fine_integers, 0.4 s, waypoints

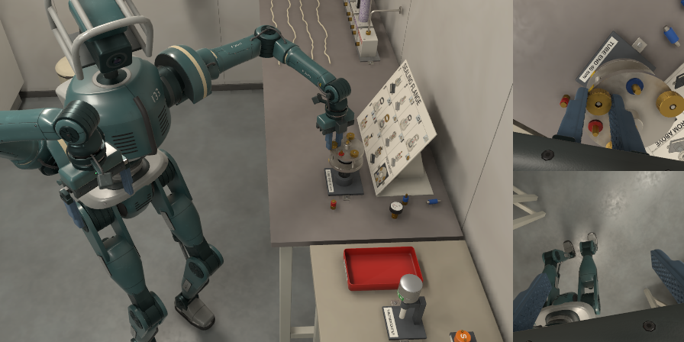R 388 -278 543, 0 0 -100, 0 -100 0, 110. L 377 526 177, 1 0 -100, 35 94 0, 24. Base. Camera 1142 -597 1337, -51 51 -69, 73 69 -3
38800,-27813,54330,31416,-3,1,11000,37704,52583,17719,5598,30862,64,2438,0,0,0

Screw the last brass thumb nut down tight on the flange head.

38790,-27819,54384,31417,-4,2,11000,37646,52582,17734,18383,25400,20,21,58,-16,-1
